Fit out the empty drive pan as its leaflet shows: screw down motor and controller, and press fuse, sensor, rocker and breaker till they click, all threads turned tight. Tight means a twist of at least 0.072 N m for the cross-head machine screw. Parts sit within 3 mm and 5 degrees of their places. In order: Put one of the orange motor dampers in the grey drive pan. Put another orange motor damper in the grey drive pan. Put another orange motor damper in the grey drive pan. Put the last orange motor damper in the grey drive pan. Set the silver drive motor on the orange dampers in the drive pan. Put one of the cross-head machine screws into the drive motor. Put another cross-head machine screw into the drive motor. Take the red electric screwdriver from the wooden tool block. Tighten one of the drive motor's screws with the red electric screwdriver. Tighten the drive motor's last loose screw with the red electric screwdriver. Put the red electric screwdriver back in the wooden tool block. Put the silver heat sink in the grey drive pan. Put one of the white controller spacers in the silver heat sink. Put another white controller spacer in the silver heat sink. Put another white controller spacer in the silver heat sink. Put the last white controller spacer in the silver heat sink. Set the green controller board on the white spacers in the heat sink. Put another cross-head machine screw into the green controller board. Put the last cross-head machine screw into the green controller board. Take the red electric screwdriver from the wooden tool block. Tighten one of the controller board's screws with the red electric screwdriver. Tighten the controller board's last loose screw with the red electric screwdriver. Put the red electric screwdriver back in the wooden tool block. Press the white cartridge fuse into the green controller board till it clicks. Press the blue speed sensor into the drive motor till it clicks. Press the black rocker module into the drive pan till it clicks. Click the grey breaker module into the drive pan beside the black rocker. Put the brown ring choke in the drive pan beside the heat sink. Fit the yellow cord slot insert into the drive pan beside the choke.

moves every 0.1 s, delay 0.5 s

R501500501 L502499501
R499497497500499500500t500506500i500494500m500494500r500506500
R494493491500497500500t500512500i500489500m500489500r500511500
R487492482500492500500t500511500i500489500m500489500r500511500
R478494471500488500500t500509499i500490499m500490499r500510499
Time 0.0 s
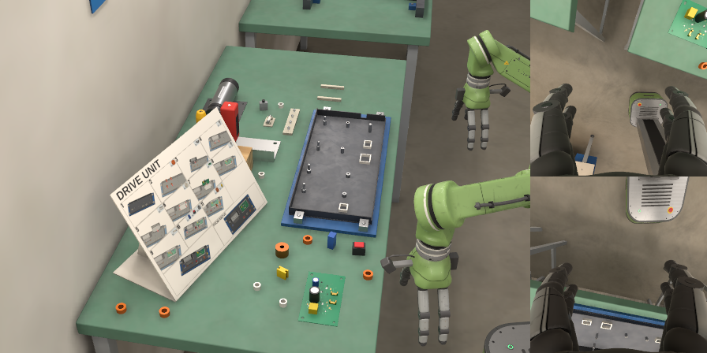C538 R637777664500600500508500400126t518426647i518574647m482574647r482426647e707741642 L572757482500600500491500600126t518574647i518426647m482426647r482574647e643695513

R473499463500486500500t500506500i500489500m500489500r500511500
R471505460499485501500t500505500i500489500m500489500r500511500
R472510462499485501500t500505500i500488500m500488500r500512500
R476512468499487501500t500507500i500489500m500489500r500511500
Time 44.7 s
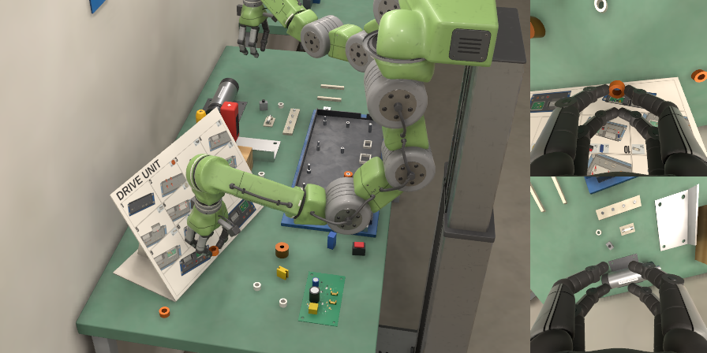C538 R487754743500600500455500411027t518479647i518522647m482521646r482479646e537718690 L465788565491598517434507425017t518514646i518480647m482494644r482506644e546748547

L533501543501492501500
L533501543501491501500
L533502543501490501500
L533503543501489501500
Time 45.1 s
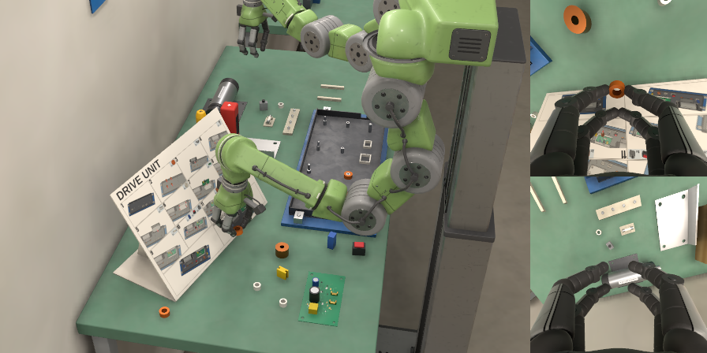C538 R487754743500600500455500411027t518479647i518522647m482521646r482479646e537718690 L481789587490598516437506422017t518514646i518480647m482494644r482506644e555751548

L533503543501488501500
L534504542500487501500
L534505541499486501500
L531505537499486502500
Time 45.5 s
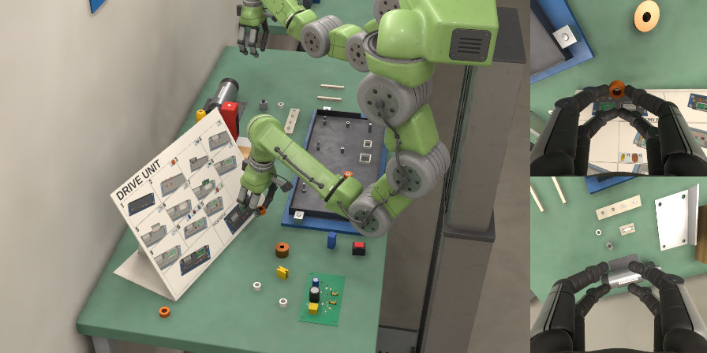C538 R487754743500600500455500411027t518479647i518522647m482521646r482479646e537718690 L493790603486598514447505415017t518514646i518480647m482494644r482506644e558752548

L527505532499488502500
L520504522499492501500
L513502513500495500500
L506500505501497500500t500493497i500512496m500503498r500497498
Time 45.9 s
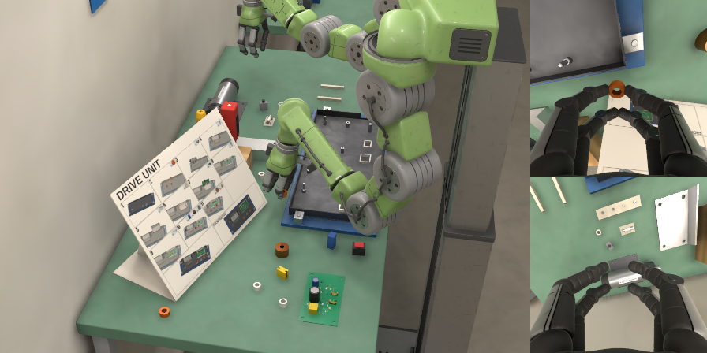C538 R487754743500600500455500411027t518479647i518522647m482521646r482479646e537718690 L507792622482598510464502407017t518514646i518480647m482494644r482506644e557753554

Lt500495498i500508497m500499500r500501500
Lt500496499i500506498m500498501r500502501
hold
hold
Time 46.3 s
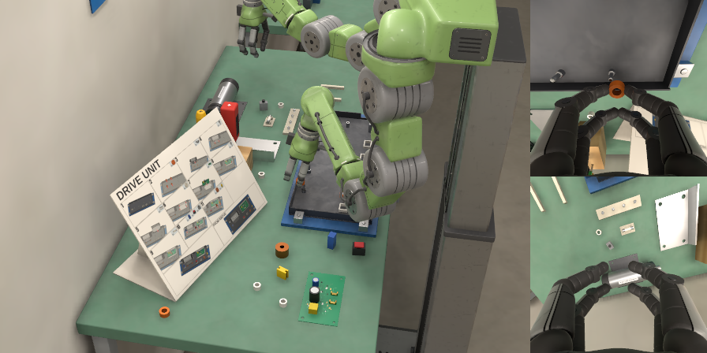C538 R487754744499600500455500411027t518479647i518522647m482521646r482479646e537718690 L517794634478597504479499402017t518514646i518480647m482494644r482506644e556753561

hold
hold
hold
hold
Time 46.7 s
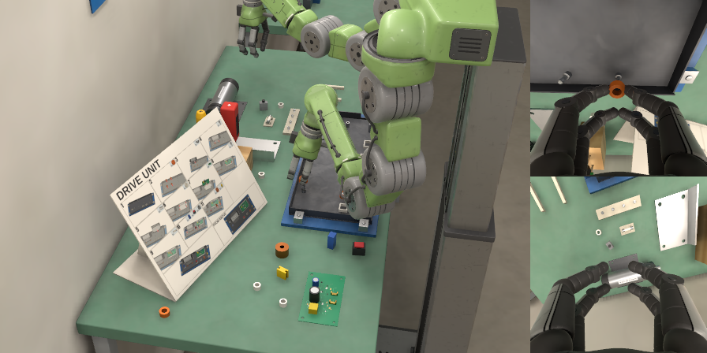C538 R487754743500600500455500411027t518479647i518522647m482521646r482479646e537718690 L518794635478597504480500402018t518515647i518480646m482492644r482508644e556753561

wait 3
L500500498
hold
hold
L501499499
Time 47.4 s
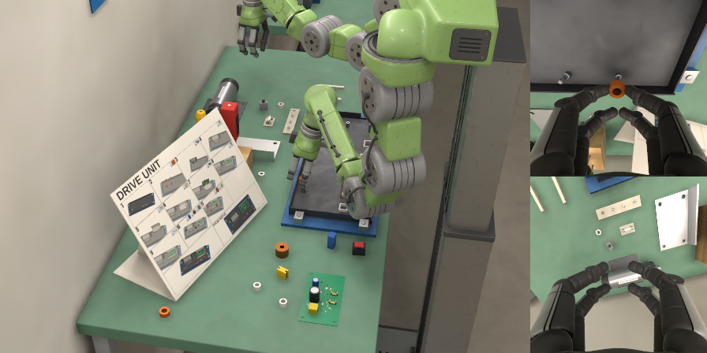C538 R487754743500600500455500411027t518479647i518522647m482521646r482479646e537718690 L518794635478597504480500402018t518515647i518480646m482492645r482508645e556753561

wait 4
L501500499
L502502498
L503504498
L502505498
L501504499
L501504499
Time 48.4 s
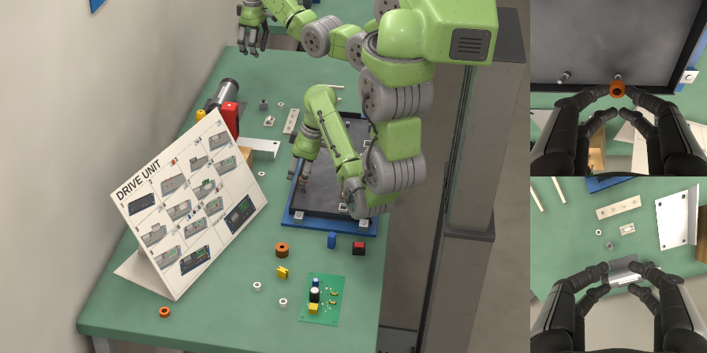C538 R487754743499600500455500411027t518479647i518522647m482521646r482479646e537718690 L518794635478597504480500402018t518515647i518480646m482492645r482508645e556753561

L501505499
L501505499
L501505499
L501505499
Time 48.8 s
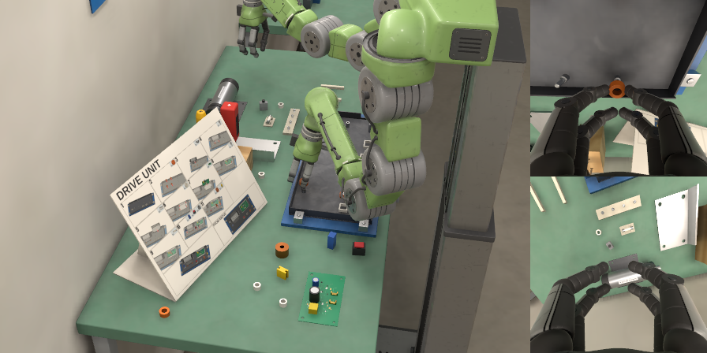C538 R487754743499600500455500411027t518479647i518522647m482521646r482479646e537718690 L518797635478597504480500402018t518515647i518480646m482492645r482508645e556753560

L501505498
L500505498
L500505499
L501504499
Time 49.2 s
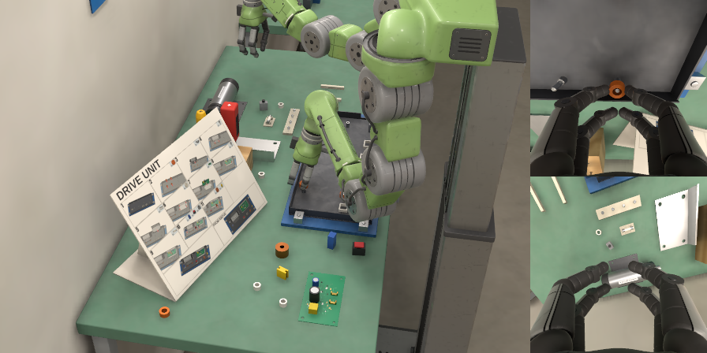C538 R487754743499600500455500411027t518479647i518522647m482521646r482479646e537718690 L518799635478597504480500402018t518515647i518480646m482492645r482508645e556754560

L501504499
L501505499
L501504499
hold
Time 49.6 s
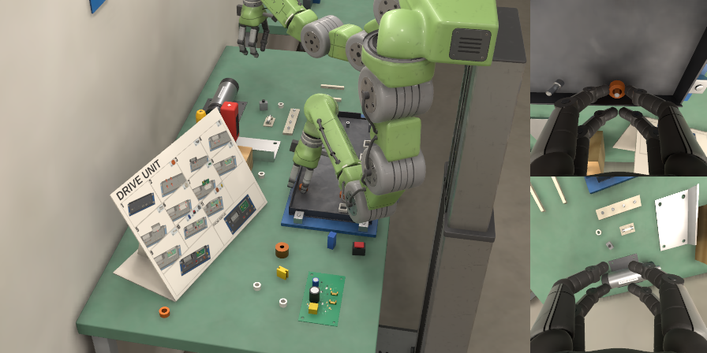C538 R487754743499600500455500411027t518479647i518522647m482521646r482479646e537718690 L518801635478597504480500402018t518515647i518480646m482492645r482508645e556754560

L501499499t500494497i500507498m500502499r500498499
hold
L500500499
Lt500494498m500501500r500499500
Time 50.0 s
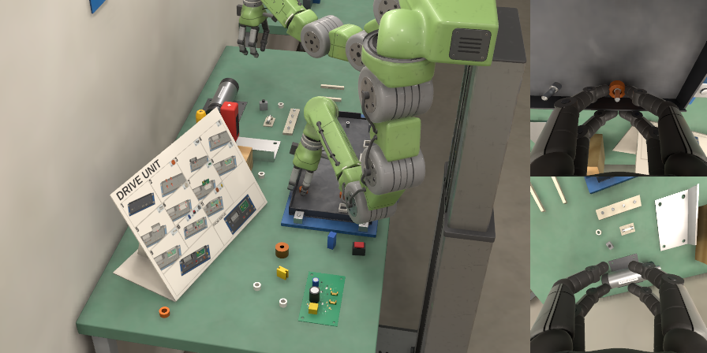C538 R487754743499600500455500411027t518479647i518522647m482521646r482479646e537718690 L518803635478597504480500402018t518514647i518480646m482492645r482508645e556754560

hold
hold
Lt500497499i500504499
Lt500500499i500501500m500500499r500500499
Lt500501500i500499500m500499500r500501500
